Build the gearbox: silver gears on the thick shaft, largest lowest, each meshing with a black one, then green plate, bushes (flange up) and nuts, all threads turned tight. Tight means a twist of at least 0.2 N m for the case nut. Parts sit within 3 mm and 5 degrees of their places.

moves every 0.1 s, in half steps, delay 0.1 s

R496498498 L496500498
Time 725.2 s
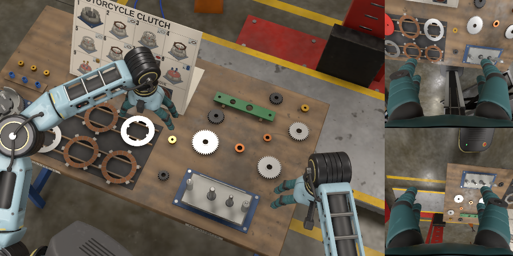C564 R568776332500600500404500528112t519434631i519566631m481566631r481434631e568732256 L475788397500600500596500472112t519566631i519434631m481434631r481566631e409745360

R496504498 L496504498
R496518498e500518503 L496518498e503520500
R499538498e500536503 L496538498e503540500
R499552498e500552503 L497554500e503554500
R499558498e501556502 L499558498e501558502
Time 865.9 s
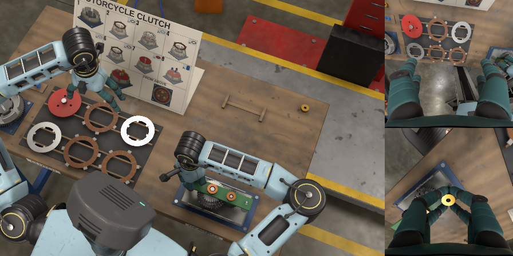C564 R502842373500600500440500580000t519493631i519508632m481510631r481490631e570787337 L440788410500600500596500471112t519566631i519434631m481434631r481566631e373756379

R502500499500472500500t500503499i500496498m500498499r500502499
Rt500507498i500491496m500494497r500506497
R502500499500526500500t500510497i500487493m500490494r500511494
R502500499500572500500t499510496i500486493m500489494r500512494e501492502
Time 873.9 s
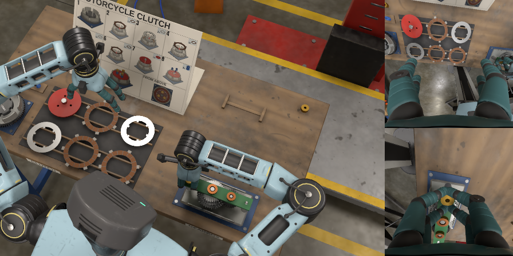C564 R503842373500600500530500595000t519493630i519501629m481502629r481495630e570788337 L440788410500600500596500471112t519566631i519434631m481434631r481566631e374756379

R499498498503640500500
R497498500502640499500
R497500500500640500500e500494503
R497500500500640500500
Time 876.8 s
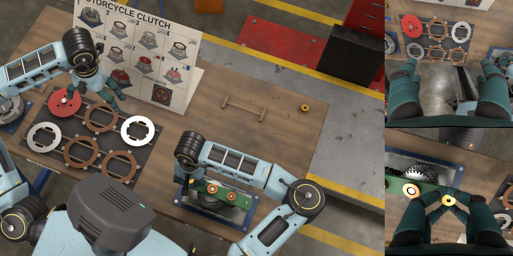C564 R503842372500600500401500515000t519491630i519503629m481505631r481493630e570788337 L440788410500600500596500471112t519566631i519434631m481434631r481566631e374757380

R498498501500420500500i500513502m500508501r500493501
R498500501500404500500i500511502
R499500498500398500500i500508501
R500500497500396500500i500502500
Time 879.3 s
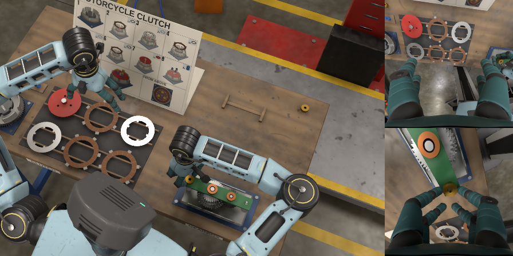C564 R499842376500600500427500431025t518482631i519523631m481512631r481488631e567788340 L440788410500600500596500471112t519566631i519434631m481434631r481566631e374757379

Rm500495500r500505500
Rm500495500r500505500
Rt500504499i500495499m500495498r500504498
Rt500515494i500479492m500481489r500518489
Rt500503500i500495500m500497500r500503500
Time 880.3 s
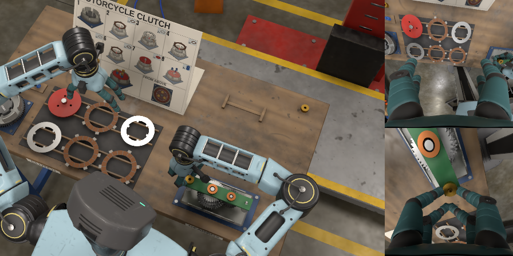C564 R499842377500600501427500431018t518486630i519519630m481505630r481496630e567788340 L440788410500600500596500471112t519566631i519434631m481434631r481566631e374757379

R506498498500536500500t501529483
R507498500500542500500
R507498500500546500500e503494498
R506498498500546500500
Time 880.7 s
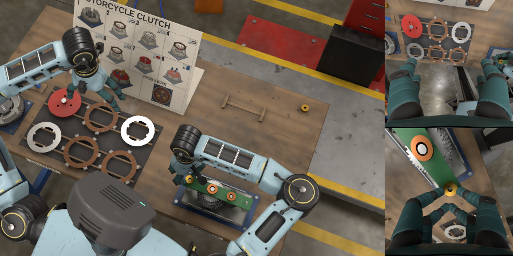C564 R500842377500600500416500446017t518486630i519519630m481505630r481496630e567789340 L440788411500600500596500471112t519566631i519434631m481434631r481566631e374757379

R508498497500546500500
R508498497500546500500
R508498497500546500500
R507498495500548500500
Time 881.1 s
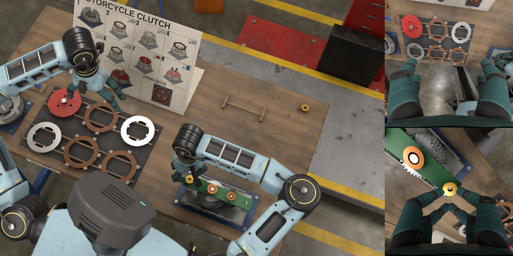C564 R501842378500600501405500470017t518486630i519519630m481505630r481496630e568788340 L440788411500600500596500471112t519566631i519434631m481434631r481566631e374757379

R509498491500546500500
R510498486500546500500i500460471
R508498484498538501500
Ri500466474m500458461r500542461
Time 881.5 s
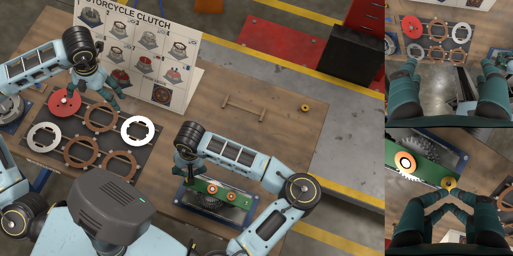C564 R502842381500600502400500497000t517497625i519507626m481505630r481496630e568788339 L440789412500600500596500471112t519566631i519434631m481434631r481566631e373757379

Rt502518488m500457461
R504498475t502517489
Rt502493507i500504505m500499501r500500501
Ri500503504
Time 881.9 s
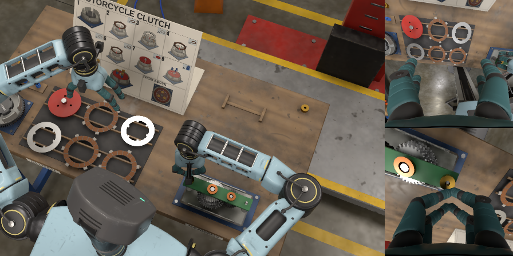C564 R502842381500600501400499504000t517498624i519508627m481505631r481496630e569788339 L440789411500600500596500471112t519566631i519434631m481434631r481566631e373757379

Rt502494506i500507503m500499500
Rt503497504
Rt503496502i500496498m500493497r500506497
Rt503492502i500498499m500499498r500501498
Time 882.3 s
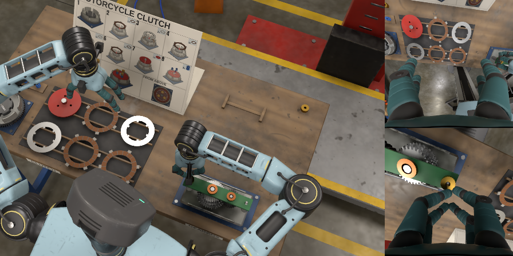C564 R503841380500600501400499504000t515499628i519515631m481507632r481493632e569788339 L440788411500600500596500471112t519566631i519434631m481434631r481566631e373757379

Rt503484503i500504500m500509499r500491499
R500508480499500498500t503478503i500509500m500517499r500484499
Rt503477504i500510500r500484500
Rt504477504i500507500m500511500r500489500
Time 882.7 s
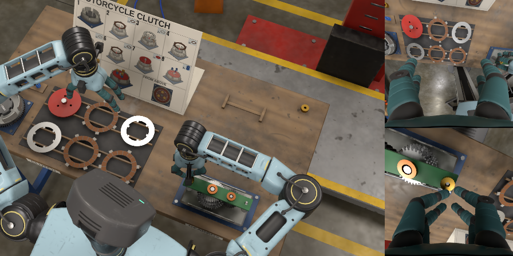C564 R502841380500600501400500504007t515494627i519517631m481512631r481487631e568788339 L439788411500600500596500471112t519566631i519434631m481434631r481566631e374757379

Rt504481503i500503500
Rt502494501
Rt501502500
Rt500506500
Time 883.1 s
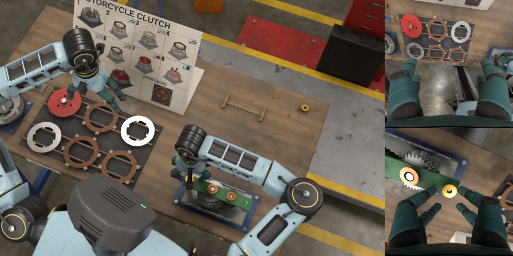C564 R503842377500600500400500504037t519470631i519524631m481523631r481477631e569788338 L440788410500600500596500471112t519566631i519434631m481434631r481566631e374757379

hold
Rt499504500
hold
Rt500501500
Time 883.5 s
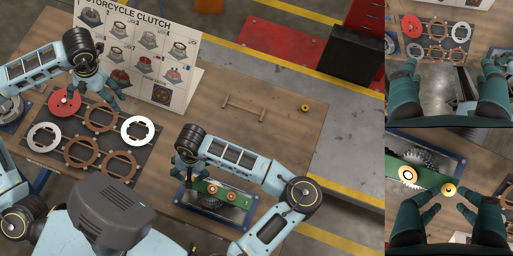C564 R503842378500600500400500504031t519476631i519524631m481523631r481476631e569788339 L440788410500600500596500471112t519566631i519434631m481434631r481566631e374757379

hold
R499500498500492500500t500499500
R497500495500478500500
R495500493500464500500
R493498493500458500500
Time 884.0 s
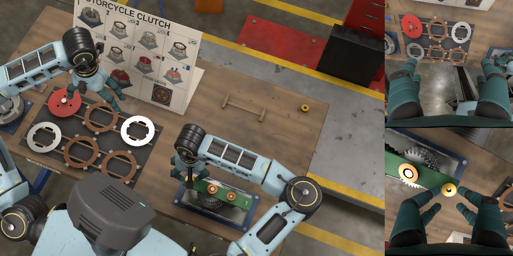C564 R503842378500600500400500500031t518477631i519524631m481523631r481476631e568788339 L440788410500600500596500471112t519566631i519434631m481434631r481566631e374757379

R494498495500456500500
R492500496500456500500
R492500496500456500500
R494500495500456500500
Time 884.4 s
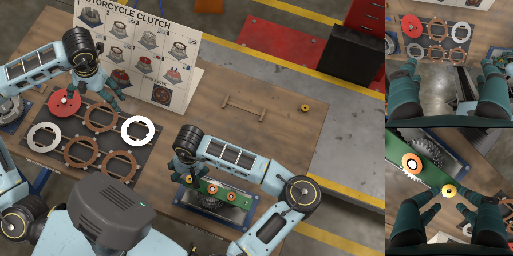C564 R501842377500600500404500471031t518476631i519524631m481523631r481476631e568788339 L440788410500600500596500471112t519566631i519434631m481434631r481566631e374757379

R494498495500456500500
R494500495500456500500
R494500495500456500500
R495500493500454500500
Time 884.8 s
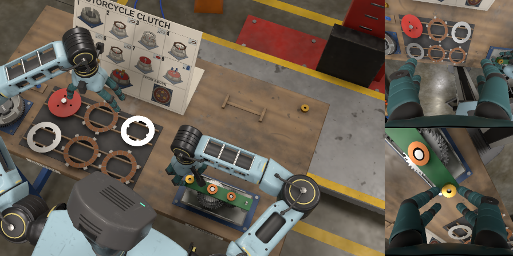C564 R500842377500600500415500447031t518476631i519524631m481523631r481476631e567788340 L440788410500600500596500471112t519566631i519434631m481434631r481566631e374757379

R494498492500454500500
R494498492500456500500
R495498493500464500500
hold
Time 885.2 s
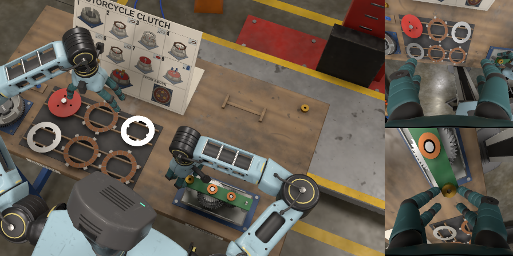C564 R499842376500600500432500427031t518476631i519524631m481523631r481476631e567789340 L440788410500600500596500471112t519566631i519434631m481434631r481566631e374757379

hold
R500500497
Rt500505500i500495500m500495500r500505500
hold
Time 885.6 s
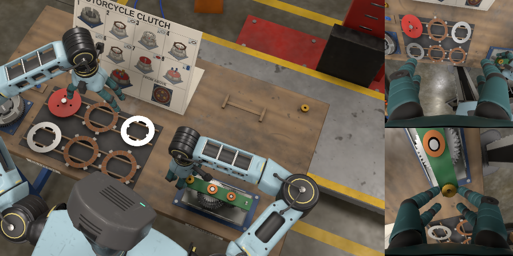C564 R499842375500600500437500422031t518476631i519524631m481523631r481476631e567789340 L440788410500600500596500471112t519566631i519434631m481434631r481566631e374757379

Rt500505500m500495500r500505500
Rt500505500i500495500m500495500r500505500
Rt501500500i500501500m500495500r500505500
Rm500495500r500505500
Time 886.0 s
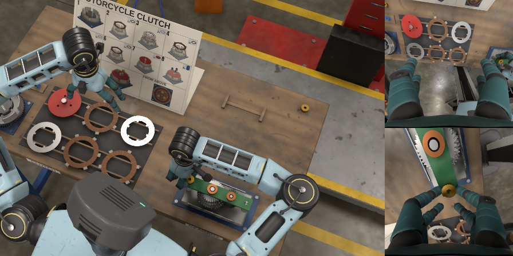C564 R499842375500600500437500423022t518481631i519520631m481517631r481482631e567789340 L440788410500600500596500471112t519566631i519434631m481434631r481566631e374757379

Rt500499500m500495500r500505500
Rm500495500r500505500
Ri500499500m500495500r500505500
Rm500495500r500505500
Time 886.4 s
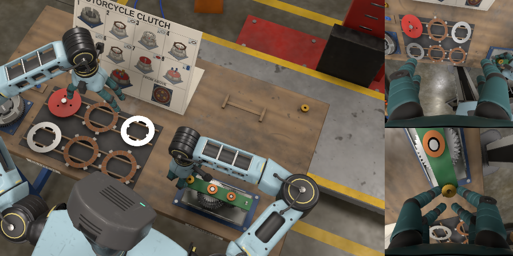C564 R499842375500600500437500423025t519480631i519521631m481512631r481488631e567789340 L440788410500600500596500471112t519566631i519434631m481434631r481566631e374757379

Rm500495500r500505500
Rm500495500r500505500
Rt500507498i500490497m500492496r500508496
Rt500520492i500471487m500475484r500526484
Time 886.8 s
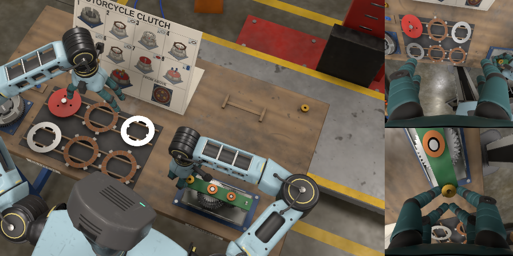C564 R499842375500600500437500423024t518480631i519521631m481507631r481493631e567789340 L440788410500600500596500471112t519566631i519434631m481434631r481566631e374757379

Rt500531483i500457472m500462468r500538468
Rt500532481i500455467m500460463r500540463
R502498499500506500500i500455467e501490502
R503498500500522500500m500461464e502490499
R504498502500534500500
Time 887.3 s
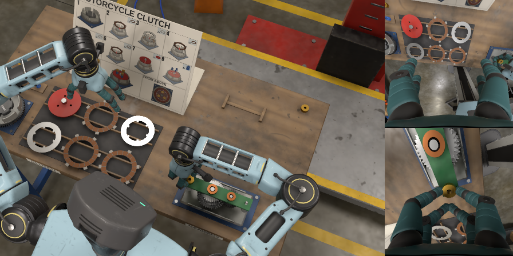C564 R499842375500600500436500423018t519484630i519518631m481504630r481495630e567788340 L440788410500600500596500471112t519566631i519434631m481434631r481566631e374757379

R504498502500542500500
R504498502502544499500
R505498504502546499500
R507498503502546499500
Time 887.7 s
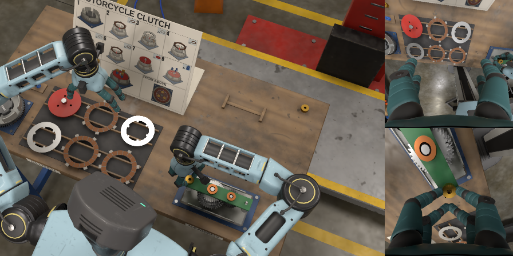C564 R500842376500600499421499438018t517484630i519518631m481504630r481495630e567788340 L440788410500600500596500471112t519566631i519434631m481434631r481566631e374757379

R507498503500546500500
R509498496500546500500
R511498495500546500500
R510498493500546500500
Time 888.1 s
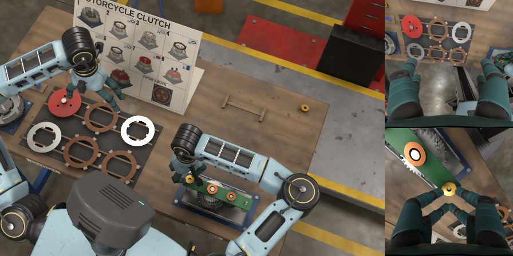C564 R500842378500600500408500462016t517485630i519517630m481504630r481495630e568788340 L440788411500600500596500471112t519566631i519434631m481434631r481566631e374757379

R510498493500546500500
R509498489499538498500
hold
hold
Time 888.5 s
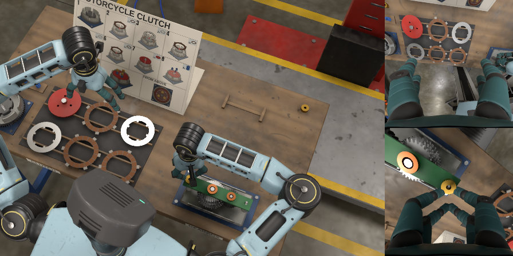C564 R501842379499600500401499484012t517486629i519515630m481504630r481495630e568788339 L440789411500600500596500471112t519566631i519434631m481434631r481566631e374757379

hold
hold
Rt501515493i500476488m500477485r500523485
Rt501500500i500501500m500501500r500501500
Rt500498500i500502500m500502500r500498500
